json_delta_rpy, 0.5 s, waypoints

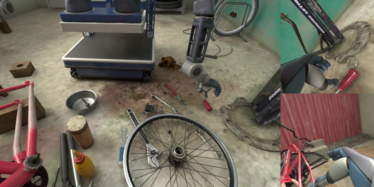R 535 -417 411, 68 61 -41, 71 -69 15, 81, tips 13 -10 103, 18 89 104, 3 90 105, -11 90 102. L 478 610 86, -3 21 -98, 12 -97 -21, 38, tips 13 -14 105, 18 -65 106, 4 -65 105, -10 -65 102. Camera 1055 269 598, -74 -6 -67, -8 100 -1

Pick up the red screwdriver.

{"right": {"position": {"x": 0.1, "y": 0.1, "z": -0.1}}, "left": {"position": {"x": 0.7, "y": 0.0, "z": -27.9}, "thumb": {"thumb_x": 0.1, "thumb_y": 0.2, "thumb_z": 0.0}, "index": {"index_x": 0.0, "index_y": -0.1, "index_z": 0.0}, "middle": {"middle_x": 0.0, "middle_y": -0.1, "middle_z": 0.0}, "ring": {"ring_x": 0.0, "ring_y": -0.1, "ring_z": 0.0}}}
